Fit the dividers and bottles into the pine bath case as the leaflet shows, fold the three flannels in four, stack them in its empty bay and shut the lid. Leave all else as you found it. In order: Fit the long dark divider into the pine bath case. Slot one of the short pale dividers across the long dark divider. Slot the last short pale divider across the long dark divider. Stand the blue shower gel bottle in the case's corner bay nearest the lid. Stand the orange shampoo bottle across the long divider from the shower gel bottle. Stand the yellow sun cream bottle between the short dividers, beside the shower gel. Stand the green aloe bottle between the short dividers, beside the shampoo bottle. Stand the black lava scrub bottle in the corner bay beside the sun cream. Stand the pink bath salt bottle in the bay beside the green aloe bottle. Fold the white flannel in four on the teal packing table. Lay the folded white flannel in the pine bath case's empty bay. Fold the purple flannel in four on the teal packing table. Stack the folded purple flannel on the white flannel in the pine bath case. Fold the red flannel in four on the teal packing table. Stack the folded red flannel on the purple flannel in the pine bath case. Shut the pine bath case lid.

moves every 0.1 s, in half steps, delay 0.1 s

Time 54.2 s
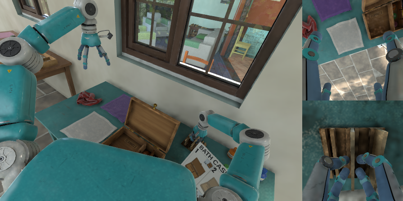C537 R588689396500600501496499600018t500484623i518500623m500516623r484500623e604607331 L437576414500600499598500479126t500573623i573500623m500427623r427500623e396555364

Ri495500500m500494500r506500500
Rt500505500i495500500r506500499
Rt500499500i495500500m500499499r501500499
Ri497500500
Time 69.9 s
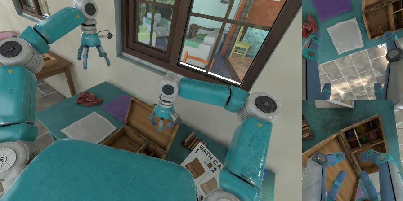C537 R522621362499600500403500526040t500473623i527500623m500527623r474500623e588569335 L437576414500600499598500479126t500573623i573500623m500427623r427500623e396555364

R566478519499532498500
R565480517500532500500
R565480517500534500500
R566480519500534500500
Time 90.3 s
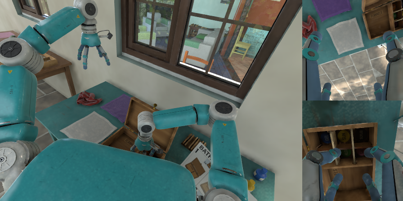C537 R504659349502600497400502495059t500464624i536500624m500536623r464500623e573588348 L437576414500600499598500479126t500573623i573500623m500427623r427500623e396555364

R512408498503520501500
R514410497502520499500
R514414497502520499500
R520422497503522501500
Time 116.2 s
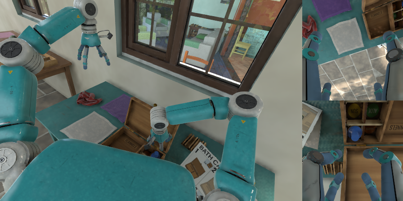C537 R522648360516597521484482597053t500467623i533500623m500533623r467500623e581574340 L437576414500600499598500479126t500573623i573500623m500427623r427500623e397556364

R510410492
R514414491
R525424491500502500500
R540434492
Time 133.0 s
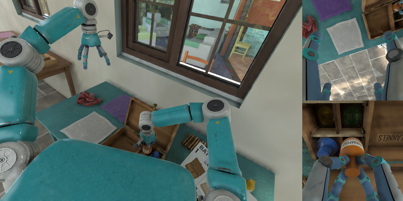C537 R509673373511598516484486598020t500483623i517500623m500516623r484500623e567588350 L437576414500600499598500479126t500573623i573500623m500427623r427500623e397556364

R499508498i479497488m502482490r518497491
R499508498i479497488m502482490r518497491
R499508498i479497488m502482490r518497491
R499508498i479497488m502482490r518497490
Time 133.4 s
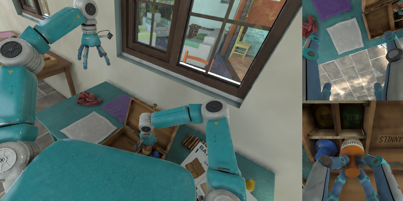C537 R509675373511598516484486598020t500483623i516500623m500516623r484500623e567590350 L437576414500600499598500479126t500573623i573500623m500427623r427500623e397556364

R499508498i479497488m502482490r518497490
R499508498i479497488m502482490r518497490
R499508498i479497488m502482490r518497490
R499508498i479497488m502482490r518497490
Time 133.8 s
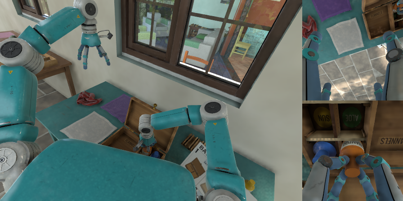C537 R509678373511598516484486598020t500483623i516500623m500516623r484500623e566592350 L437576414500600499598500479126t500573623i573500623m500427623r427500623e397556364

R499508498i479497488m502482490r518497491
R499508498i479497488m502482490r518497491
R499508498i479497488m502482490r518497491
R501508497i479497488m502482490r518497490e498502501
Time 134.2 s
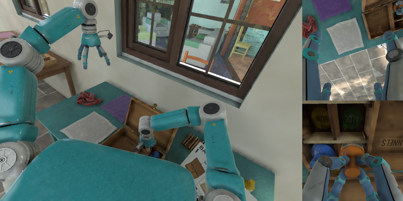C537 R509680373511598516484486598020t500483623i516500623m500516623r484500623e566593351 L437576414500600499598500479126t500573623i573500623m500427623r427500623e397556364

R501508497i479497488m502482490r518497490e498502501
R499508498i479497488m502482490r518497490e496506501
R499510498i479497488m502482490r518497490e494508502
R499508498i479497488m502482491r518497491
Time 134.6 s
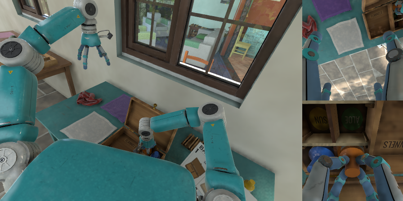C537 R509683373511598516484486598020t500483623i516500623m500516623r484500623e565594351 L437576414500600499598500479126t500573623i573500623m500427623r427500623e397556364

R499504498i479497488m502482491r518497491
R499496498i479497488m502482490r518497491
Ri479497489m502482491r518497491
Ri479497488m502482490r518497490
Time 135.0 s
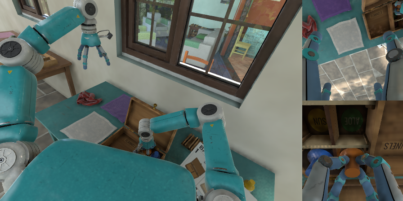C537 R509684373511598516484486598020t500483623i516500623m500516623r484500623e565595351 L437576414500600500598500479126t500573623i573500623m500427623r427500623e396555364

Ri479497488m502482490r518497490
Ri479497488m502482491r518497491
Ri479497488m502482490r518496490
R502498499t500509496i487498494m501489495r511498495
Rt500502499i498500499m500498499r502500499
Rt500499500i501500500m500501500r499500500
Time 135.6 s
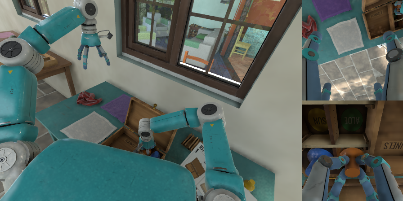C537 R509684373511598516484486598020t500483623i517500623m500516623r483500623e565595351 L437576414500600499598500479126t500573623i573500623m500427623r427500623e396555364

R499498498t500497500i502500500m500502500r498500500
Rt500497500i503500500m500503500r497500500
Rt500494500i507500500m500508500r494500500
Rt500492500i510500499m500510500r491500500
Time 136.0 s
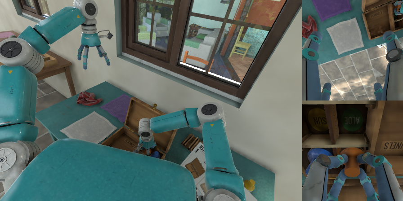C537 R509684373511598516484486598026t500479623i520500624m500518623r481500623e565595351 L437576414500600499598500479126t500573623i573500623m500427623r427500623e396555364

Rt500494500i508500500
Ri504500500
hold
hold
hold
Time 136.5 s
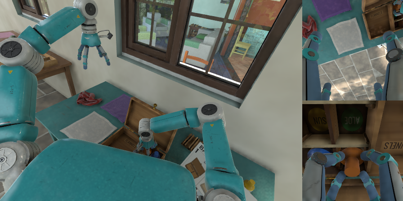C537 R509684373511598516484486598042t500472623i528500623m500528623r472500623e565595351 L437576414500600499598500479126t500573623i573500623m500427623r427500623e396555364

R499490498t500495500i505500500m500505500r494500500
R499482498
R499468496i505500500r495500500
R498454494t500498500
R497436492
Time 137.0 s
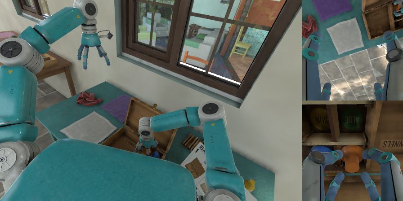C537 R509680373511598516484486598051t500468623i532500623m500532623r468500623e566593351 L437576414500600499598500479126t500573623i573500623m500427623r427500623e396555364

R497422491m500501500
R500414489
R504410488e515444482
R508408487e517438477
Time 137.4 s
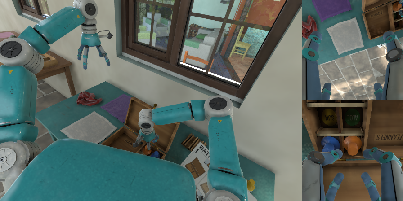C537 R509665371511598516484486598053t500467623i533500623m500533623r467500623e568584348 L437576414500600499598500479126t500573623i573500623m500427623r427500623e396555364

R511406488
R512408487
R514408486
R516410486
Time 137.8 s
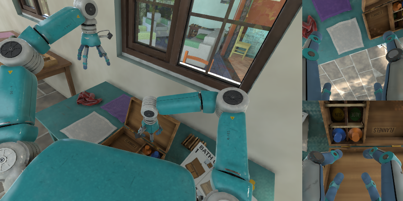C537 R511646369511598516484486598053t500467623i533500623m500533623r467500623e572571343 L437576414500600499598500479126t500573623i573500623m500427623r427500623e397556364

R519414487498498501500
R526424484
R538434482498496501500
R556450478496492501500e553480458
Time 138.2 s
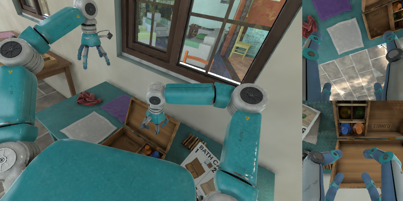C537 R515628366510598515484486598053t500467623i533500623m500533623r467500623e578563337 L437576414500600499598500479126t500573623i573500623m500427623r427500623e397556364

R568464476494490502500
R578474475494488502500
R584480475492488503500
R586482474492486503500
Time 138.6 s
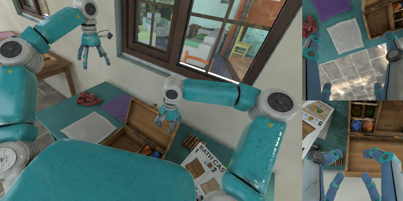C537 R529620361508599513477489597053t500467623i533500623m500533623r467500623e592561327 L437576414500600499598500479126t500573623i573500623m500427623r427500623e396555364

R586482472492486503500
R586482472494486502500
R588482473494488502500e555514428
R586482474492488503500e548512426
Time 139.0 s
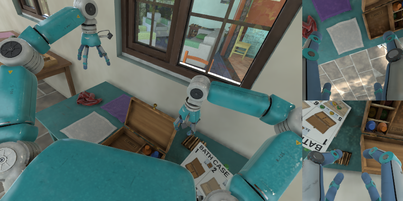C537 R548617356504600508467494594053t500467623i533500623m500533623r467500623e607565313 L437576414500600499598500479126t500573623i573500623m500427623r427500623e396556364

R586484472492486503500e541514429
R586484474494486502500e535516431
R586486474494488502500
R586490474494490500500
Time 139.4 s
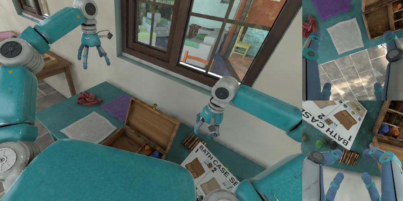C537 R566613350501600503458497591053t500467623i533500623m500533623r467500623e616568297 L437576414500600499598500479126t500573623i573500623m500427623r427500623e397556364

R587496476496492499500
R588504478
R588510478498498501500
R586512478
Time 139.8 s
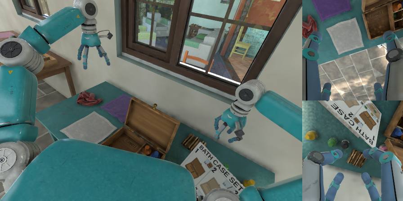C537 R585613345500600500453500588053t500467623i533500623m500533623r467500623e621572283 L437576414500600499598500479126t500573623i573500623m500427623r427500623e397556364

R586514478
R588516478
R588518478
R586516480
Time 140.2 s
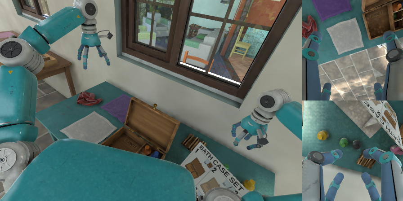C537 R604617341499600499453500588053t500467623i533500623m500533623r467500623e623576272 L437576414500600499598500479126t500573623i573500623m500427623r427500623e397556364

R586516480
R586516480
R586518478501500497500
R580522480
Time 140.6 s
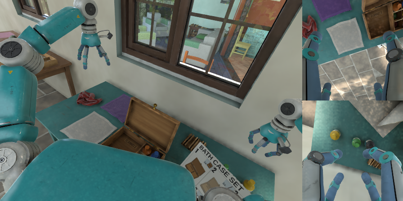C537 R623621337499600499453500588053t500467623i533500623m500533623r467500623e623578265 L437576414500600499598500479126t500573623i573500623m500427623r427500623e397556364

R574526481
R560538485
R545552489
R526568491
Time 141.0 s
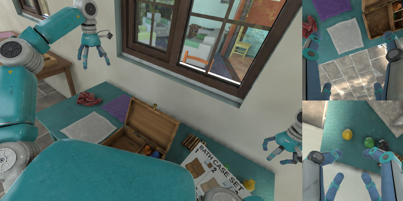C537 R638627333500600500453500588053t500467623i533500623m500533623r467500623e623579262 L437576414500600500598500479126t500573623i573500623m500427623r427500623e397556364

R515578495
R507584495
R503588497
R503588497
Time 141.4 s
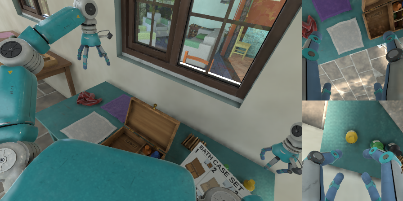C537 R643644332500600500453500588053t500467623i533500623m500533623r467500623e624580262 L437576414500600500598500479126t500573623i573500623m500427623r427500623e397556364

R503588497
R503584497
R503576497
R503562497e504508524
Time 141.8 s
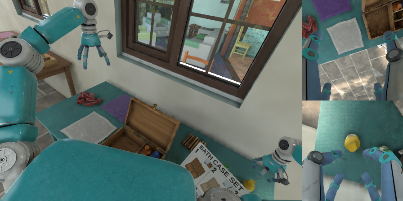C537 R643664331500600500453500588053t500467623i533500623m500533623r467500623e625583266 L437576414500600500598500479126t500573623i573500623m500427623r427500623e397556364

R501550497
R500530500
R499520496
R501506497
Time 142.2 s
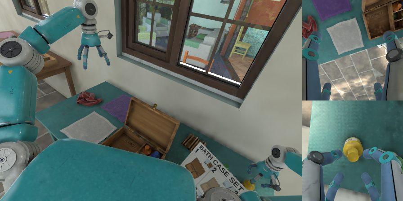C537 R644675331500600500452500588053t500467623i533500623m500533623r467500623e626585270 L437576414500600500598500479126t500573623i573500623m500427623r427500623e396556364

hold
hold
hold
R499500498
R497504499
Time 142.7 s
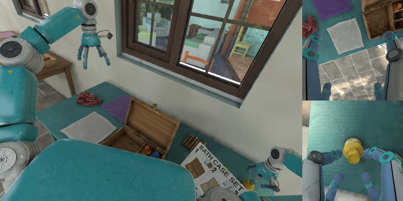C537 R644676331500600500453500588053t500467623i533500623m500533623r467500623e626586271 L437576414500600499598500479126t500573623i573500623m500427623r427500623e396556364

R497510499
R498516501
R498522501
R498526501
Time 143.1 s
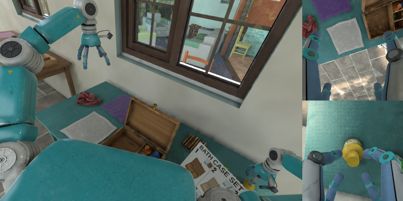C537 R644679331500600500453500588053t500467623i533500623m500533623r467500623e626586272 L437576414500600500598500479126t500573623i573500623m500427623r427500623e396556364

R499524498
R499518498
R499510498
R500506500
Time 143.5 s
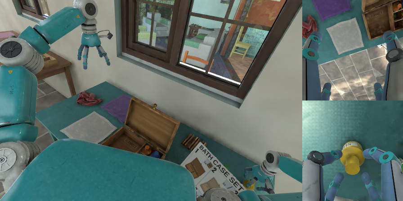C537 R643684331500600500452500588053t500467623i533500623m500533623r467500623e627588274 L437576414500600500598500479126t500573623i573500623m500427623r427500623e396556364

hold
hold
hold
Rt500505500i494500500m500494500r505500500
hold
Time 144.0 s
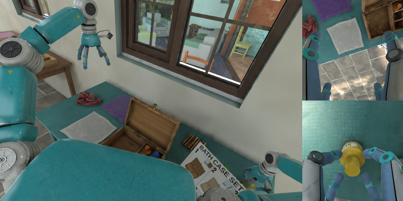C537 R643685331500600500453500588053t500467623i533500623m500533623r467500623e627589275 L437576414500600500598500479126t500573623i573500623m500427623r427500623e396556364

Rt500505500
Rt500505500i494500500m500494500r505500500
Rt500505500i494500500m500494500r505500500
Rt500505500i494500500m500494500r505500500
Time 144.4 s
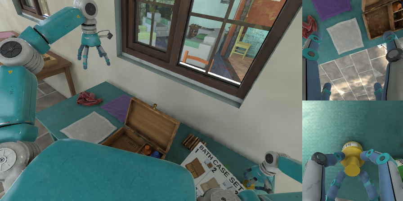C537 R643685331500600500453500588039t500474623i526500624m500526623r472500623e627589275 L437576414500600499598500479126t500573623i573500623m500427623r427500623e396556364

Rt500505500i494500500m500494500r505500500
Rt500505500i494500500m500494500r505500500
Rt500505500i494500500m500494500r505500500
Rt500505500i494500500m500494500r505500500
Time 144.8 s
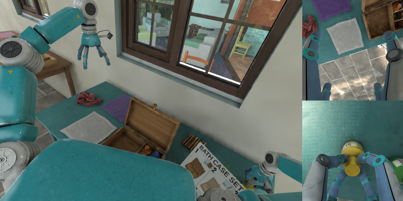C537 R643685331500600500453500588027t500480623i520500624m500520624r478500623e627589275 L437576414500600499598500479126t500573623i573500623m500427623r427500623e396556364

Rt500505500i494500499m500494499r505500500
R499498498t500500499i499500499m500499499r505500500
Rt500499499m500499499r505500500
Rt500505498i492500497m500492497r505500498
